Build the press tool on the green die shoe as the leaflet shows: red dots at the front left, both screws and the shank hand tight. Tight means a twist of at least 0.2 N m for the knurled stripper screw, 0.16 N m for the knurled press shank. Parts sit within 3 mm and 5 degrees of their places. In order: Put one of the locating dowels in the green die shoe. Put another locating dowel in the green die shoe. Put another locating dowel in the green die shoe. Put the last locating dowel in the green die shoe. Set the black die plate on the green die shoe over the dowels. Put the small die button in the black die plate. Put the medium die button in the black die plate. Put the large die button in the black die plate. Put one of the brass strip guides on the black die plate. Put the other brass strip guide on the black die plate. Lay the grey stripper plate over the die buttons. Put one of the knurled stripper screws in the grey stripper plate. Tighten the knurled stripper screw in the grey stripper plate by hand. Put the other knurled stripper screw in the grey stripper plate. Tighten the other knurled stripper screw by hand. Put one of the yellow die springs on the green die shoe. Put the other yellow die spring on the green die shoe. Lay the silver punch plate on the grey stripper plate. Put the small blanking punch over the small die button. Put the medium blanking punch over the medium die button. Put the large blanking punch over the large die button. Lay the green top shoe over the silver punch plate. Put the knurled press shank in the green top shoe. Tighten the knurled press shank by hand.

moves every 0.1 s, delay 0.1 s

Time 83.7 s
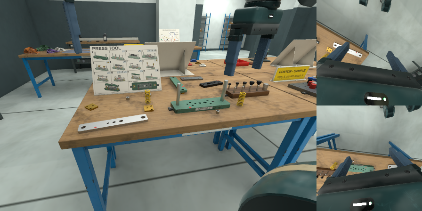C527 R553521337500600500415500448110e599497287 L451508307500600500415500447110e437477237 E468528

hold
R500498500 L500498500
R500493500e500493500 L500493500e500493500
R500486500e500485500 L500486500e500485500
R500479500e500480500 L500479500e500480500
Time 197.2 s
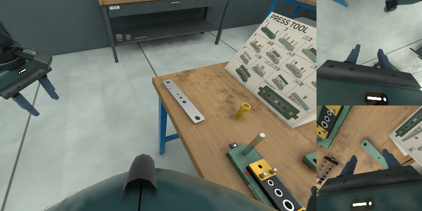C547 R619570296499600499526501597076e631538227 L424570314500600500460500408052e373510258 E495548

hold
hold
R506503498500502500500
R514506495500506500500e499496490
R526511491500511500500e498492481
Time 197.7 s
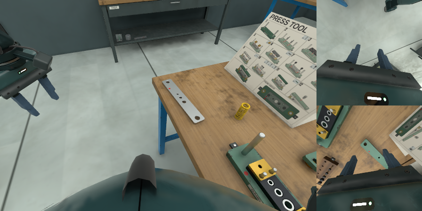C547 R620571295499600499528501596076e631538225 L424570314500600500460500408052e373510258 E495548

R536514487500515500500e496494477
R543516485500517500500
R546518485500518500500
R547519484500519500500
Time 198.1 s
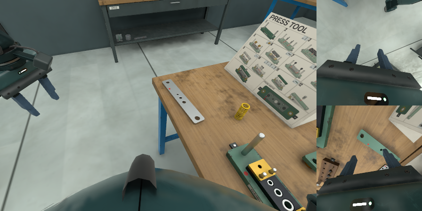C547 R636578289499600499549502587076e629536216 L424570314500600500460500408052e373510258 E495548

R547518484501519499500
R547518484500519499500e498503494
R547518484500519499500e500504500
R546518485500519500500e501501503
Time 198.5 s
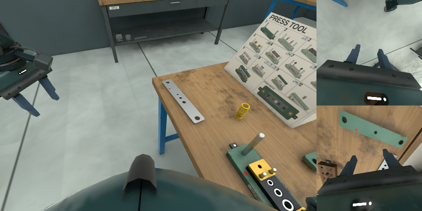C547 R656586281499600499572501569076e628536214 L424570314500600500460500408052e373510258 E495548

R546519484500519500500e502501507
R546519484500519499500
R546518485501518499500
R544517486501518499500
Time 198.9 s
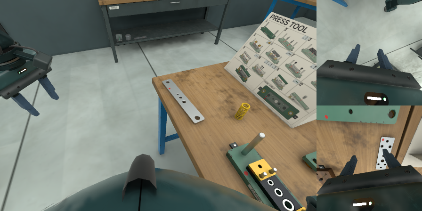C547 R674593275499600499587502549076e629536216 L424570314500600500460500408052e373510258 E495548

R540517488500516499500
R528518492500511500500
R516520496500507500500e502505516
R507519499e500506508
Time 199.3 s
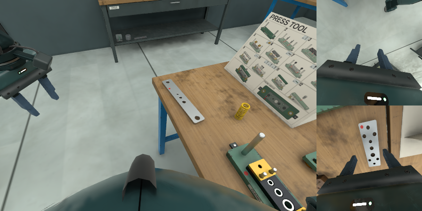C547 R690601268499600500596501528076e631536225 L424570314500600500460500408052e373510258 E495548

R502517501
R500510500
R500503500
hold
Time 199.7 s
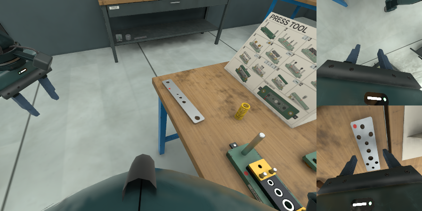C547 R692608268499600500597501525076e631538228 L424570314500600500460500408052e373510258 E495548

hold
hold
R500504501
R500508501
R499513501
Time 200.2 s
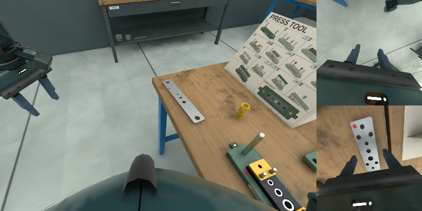C547 R692609268499600500597501525076e631538228 L424570314500600500460500408052e373510258 E495548

R499516501500500499500
R500513500
R500508500
R500504500
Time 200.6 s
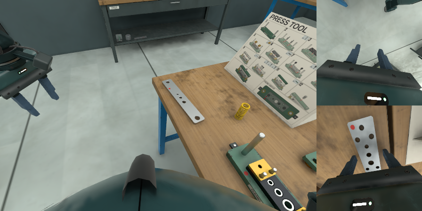C547 R692614268500600499597500525076e631538230 L424570314500600500460500408052e373510258 E495548

hold
hold
R500500500501500500460
R500500500500500500460
